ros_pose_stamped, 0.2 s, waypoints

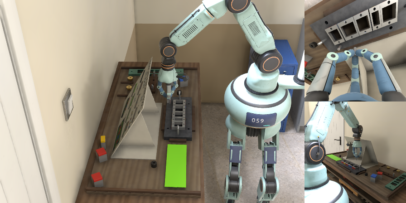R 114 -455 126, -1 0 -100, 63 -78 0, 5, tips 0 -10 146, 8 5 146, -10 6 146. Base. Camera 1689 -372 1165, -82 -8 -56, -8 100 -3
pose: {position: {x: 0.1144, y: -0.4553, z: 0.1261}, orientation: {x: 0.943, y: 0.333, z: -0.006, w: 0.001}}
gripper: {position: 0.0050}
thumb: {thumb_x: 0.0000, thumb_y: -0.0103, thumb_z: 0.1456}
index: {index_x: 0.0083, index_y: 0.0047, index_z: 0.1459}
middle: {middle_x: -0.0103, middle_y: 0.0055, middle_z: 0.1458}
base: {forward: 0.0000, left: 0.0000, turn_left: 0.000}

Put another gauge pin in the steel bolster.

pose: {position: {x: 0.2081, y: -0.4511, z: 0.1242}, orientation: {x: 0.894, y: 0.449, z: 0.002, w: 0.001}}
gripper: {position: 0.0000}
thumb: {thumb_x: 0.0000, thumb_y: -0.0036, thumb_z: 0.1428}
index: {index_x: -0.0014, index_y: -0.0001, index_z: 0.1401}
middle: {middle_x: -0.0011, middle_y: -0.0003, middle_z: 0.1408}
base: {forward: 0.0006, left: -0.0001, turn_left: 0.000}
